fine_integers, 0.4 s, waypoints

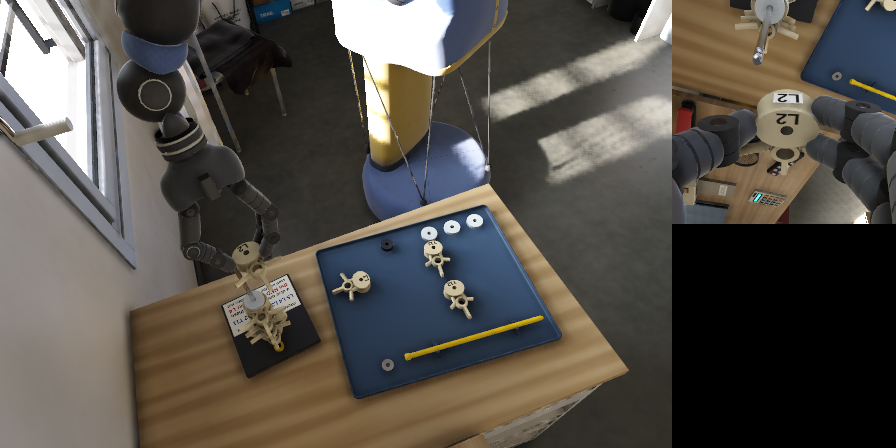R 342 -1018 368, 34 -9 -94, 25 97 0, 35, tips 0 -30 176, 15 28 178, -15 28 178. Base. Camera 742 -1153 935, -46 37 -81, 74 67 -11
34213,-101827,36806,3553,27607,-633,3523,0,-2977,17626,1517,2836,17824,-1517,2756,17771,0,0,0

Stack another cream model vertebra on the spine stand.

31612,-104101,37155,5050,27438,-887,2080,0,-1931,17327,1517,1934,17524,-1517,1906,17570,6,0,6
